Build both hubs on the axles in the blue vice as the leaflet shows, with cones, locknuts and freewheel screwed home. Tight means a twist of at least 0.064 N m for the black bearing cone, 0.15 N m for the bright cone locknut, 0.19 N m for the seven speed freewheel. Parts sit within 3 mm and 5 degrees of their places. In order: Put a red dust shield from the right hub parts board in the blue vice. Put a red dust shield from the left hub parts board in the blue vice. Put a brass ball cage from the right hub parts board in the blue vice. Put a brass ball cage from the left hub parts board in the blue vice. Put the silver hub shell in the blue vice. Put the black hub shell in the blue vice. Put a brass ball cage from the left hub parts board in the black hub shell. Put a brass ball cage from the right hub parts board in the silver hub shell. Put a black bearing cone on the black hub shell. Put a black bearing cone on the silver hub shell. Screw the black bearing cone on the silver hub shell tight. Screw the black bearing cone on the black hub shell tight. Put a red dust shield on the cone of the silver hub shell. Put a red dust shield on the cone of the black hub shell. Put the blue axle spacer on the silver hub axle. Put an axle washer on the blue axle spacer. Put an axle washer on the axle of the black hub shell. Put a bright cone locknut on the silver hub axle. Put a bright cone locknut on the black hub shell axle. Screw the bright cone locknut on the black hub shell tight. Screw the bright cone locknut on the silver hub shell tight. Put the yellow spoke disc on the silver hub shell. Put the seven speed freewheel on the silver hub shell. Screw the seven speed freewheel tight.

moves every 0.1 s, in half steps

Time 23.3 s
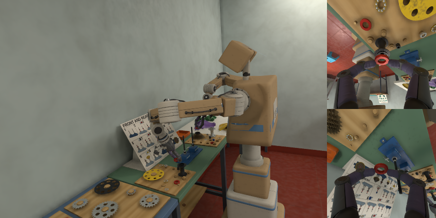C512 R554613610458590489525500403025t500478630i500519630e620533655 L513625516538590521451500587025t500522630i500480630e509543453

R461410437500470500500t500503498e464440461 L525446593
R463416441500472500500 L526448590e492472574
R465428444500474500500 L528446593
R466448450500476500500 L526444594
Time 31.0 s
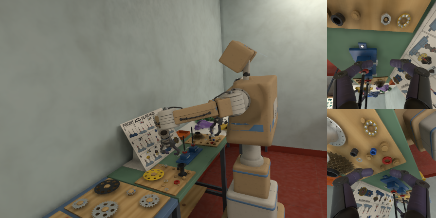C512 R590639630459590487531500405035t500474630i500525631e661549664 L503638557513589544408494539035t500526630i500475631e507556475

R567504554500510500500 L472502485499462498500
R552508541 L469502484500460496500
R531516523500504500500 L469502484500460496500
R514516510 L468500487499460498500
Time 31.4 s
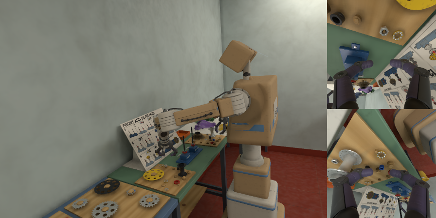C512 R601641639458590488527500404035t500474630i500525631e676550661 L497639554503589546401497513035t500526630i500475631e507558472

R507510503 L470502486499460498500
R502502499 L473500487499462498500
L472500485499460498500
L473502487499462498500
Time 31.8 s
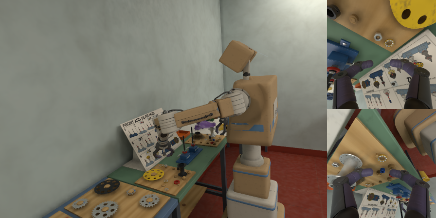C512 R602643640458590489526500404035t500474630i500525631e677550661 L491639552493589544401498489035t500526630i500475631e507559470

L476504489499466498500
L483506492499474498500
L489512493500484500500
L494512494500494500500
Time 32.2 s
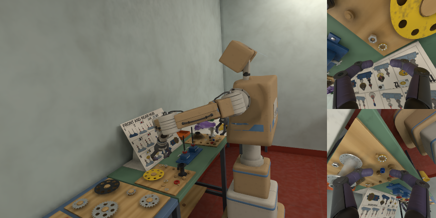C512 R602643640458590489526500404035t500474630i500525631e677550661 L486641550485590541406500466035t500526630i500475631e508561470

L500510496500498500500
L501504497
hold
hold
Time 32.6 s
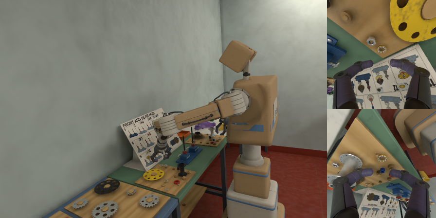C512 R602643640458590489526500404035t500474630i500525631e677550661 L486643550485590541406500466035t500526630i500475631e508562471

hold
hold
hold
R500496496
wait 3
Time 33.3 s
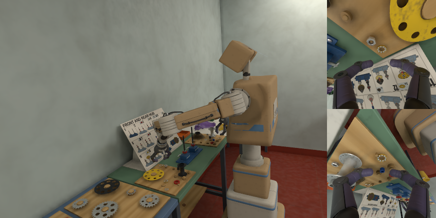C512 R601643640458590489526500404035t500474630i500525631e676550661 L486643550485590541406500466035t500526630i500475631e508562471

R501510497 L500510496
R501524497 L498524497
R498534497e486520504 L499534498
R498534497e483522503 L500536500
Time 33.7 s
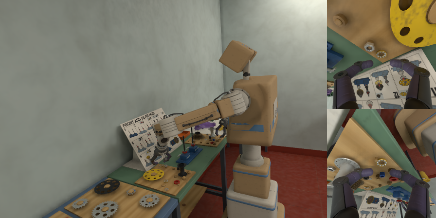C512 R601648639458590489526500404035t500474630i500525631e674552661 L485648550485590541406500466035t500526630i500475631e508564471

R501530497e483516503 L499530498
R501522497 L501522497
R502510499 L501510497
hold
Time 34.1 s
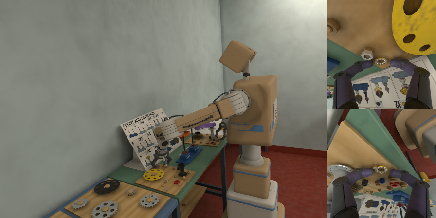C512 R601653639458590489526500404035t500474630i500525631e672555662 L485653550485590541406500466035t500526630i500475631e509567472

hold
hold
L502498499
hold
hold
Li500500499
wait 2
Rt500506500i500495500 Lt500495500i500504501
Li500504501
R501498497i500495500 Li500505501
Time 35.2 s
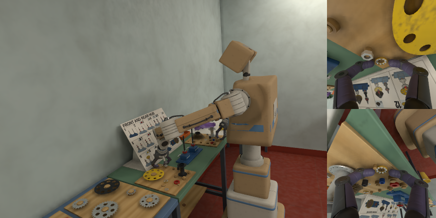C512 R601653639458590489526500404029t500477630i500523631e672555662 L485653550485590541406500466030t500523630i500476631e509567472

Rt500502500i500495500 Lt500497500i500505500
R501498497i500495500 L501498497i500505500
Rt500498499i500498499 Lt500502499i500501499
Rt500501498i500495497 Lt500500498i500505497
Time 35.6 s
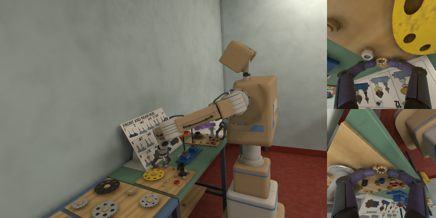C512 R601653639458590489526500404023t500479630i500519631e672555662 L485653550485590541406500466024t500521630i500481631e509567472

Rt500505497i500491495 Lt500498498
Lt500496499i500505499
Rt500507498i500491497
Rt500505499i500494499
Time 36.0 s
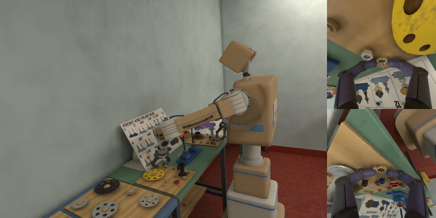C512 R601653639458590489526500404021t500480629i500517629e672555662 L485653550485590541406500466022t500521630i500483630e509567472

Rt500503500i500497500
Rt500504499i500495499
R501494497t500505498i500493498 L502494499
R501484497t500503499i500496499 L502486499
R501468497i500496498 L502472499t500496498i500505498
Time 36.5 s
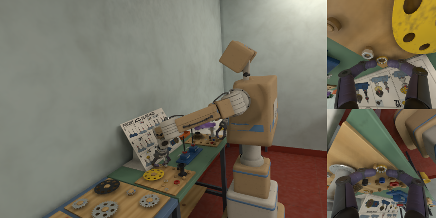C512 R601652639458590489526500403021t500480630i500517631e673554662 L485652550485590541406500466021t500520630i500483630e509567472

R501450497t500505498i500493497 L503454498t500496498i500506497
R498428497t500504499i500495498 L513440501500504500500t500495498i500507497
R492406491t500504498i500494497 L533426507500510500500t500497499i500505498
R477402479500498500500t500505498i500493497 L553422516500514500500t500496498i500506497
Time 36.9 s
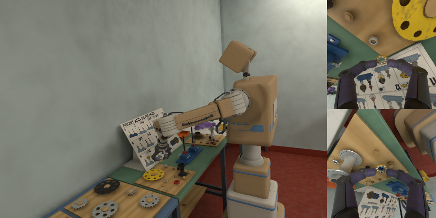C512 R600638639458590489526500403020t500481630i500518631e678551660 L488641551486590541405499468020t500520630i500483630e508561470

R456412464500494500500t500505497i500491496 L563420522500518500500t500495498i500507497
R435424449499492498500t500506497 L570422525499520498500t500494497i500508496e494454520
R421434439499490498500t500507496i500489495e382458523 L573418525499520498500i500510496e496470517
R418440434500490500500t500508496i500488494 L574418524499520498500t500493497i500511495e498456530
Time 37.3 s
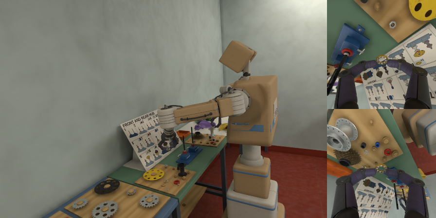C512 R589622630458590486531500405020t500481630i500517631e664544664 L502625556491590543402499481020t500520630i500483630e507554473

R420444432500490500500t500506497i500490495 L576420523499520498500t500493496e499448532
R423444435500490500500i500491496 L573422522499520498500t500492496i500512494
R421442434500490500500t500503498i500494497 L576418523499520498500
R420444433500490500500 L570428525499520498500e506446536
